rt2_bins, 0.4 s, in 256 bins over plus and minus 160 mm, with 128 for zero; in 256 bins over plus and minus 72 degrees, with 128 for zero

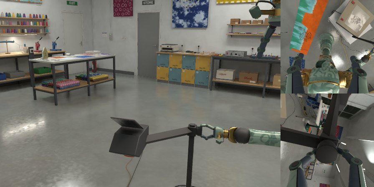R 202 -532 1079, 88 -48 -1, 16 27 95, 31, tips 0 -22 96, 0 20 96. L 304 -6 1455, 0 0 -100, 0 -100 0, 83, tips 0 50 96, 0 -49 97. Camera 653 423 1505, -19 -95 -25, -98 19 1

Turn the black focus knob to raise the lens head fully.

0 128 128 136 190 97 118 206 128 128 128 128 128 128 128 128 128 128 128 128 0 128 128 128 128 128 128
